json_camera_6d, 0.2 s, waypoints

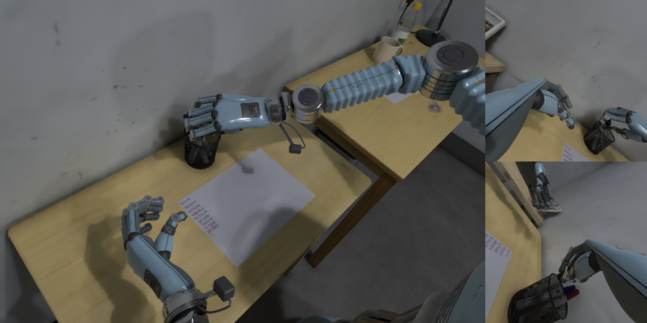R -91 -65 737, -56 25 79, -82 -1 -57, 4, tips 14 83 125, 25 102 128, 6 103 128, -11 96 122, -28 99 106. L -135 93 573, 31 -48 82, 91 41 -10, 30, tips 16 -66 127, 25 -113 128, 7 -112 127, -11 -113 123, -27 -115 106. Camera 665, 18 -62 -76
{"right": {"position": [-0.091, -0.065, 0.737], "rotation": [0.136, 0.969, -0.204, -0.818, -0.006, -0.575], "gripper": 0.004, "thumb": [0.014, 0.083, 0.125], "index": [0.025, 0.102, 0.128], "middle": [0.006, 0.103, 0.128], "ring": [-0.011, 0.096, 0.122], "little": [-0.028, 0.099, 0.106]}, "left": {"position": [-0.135, 0.093, 0.573], "rotation": [0.288, -0.776, -0.561, 0.907, 0.409, -0.101], "gripper": 0.030, "thumb": [0.016, -0.066, 0.127], "index": [0.025, -0.113, 0.128], "middle": [0.007, -0.112, 0.127], "ring": [-0.011, -0.113, 0.123], "little": [-0.027, -0.115, 0.106]}}

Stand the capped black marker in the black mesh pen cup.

{"right": {"position": [-0.091, -0.065, 0.738], "rotation": [0.136, 0.969, -0.204, -0.819, -0.006, -0.574], "gripper": 0.005, "thumb": [0.014, 0.082, 0.124], "index": [0.025, 0.104, 0.128], "middle": [0.006, 0.105, 0.128], "ring": [-0.011, 0.098, 0.122], "little": [-0.028, 0.101, 0.106]}, "left": {"position": [-0.135, 0.093, 0.573], "rotation": [0.288, -0.776, -0.561, 0.907, 0.409, -0.101], "gripper": 0.029, "thumb": [0.016, -0.066, 0.127], "index": [0.025, -0.113, 0.128], "middle": [0.007, -0.112, 0.127], "ring": [-0.011, -0.113, 0.123], "little": [-0.027, -0.115, 0.107]}}
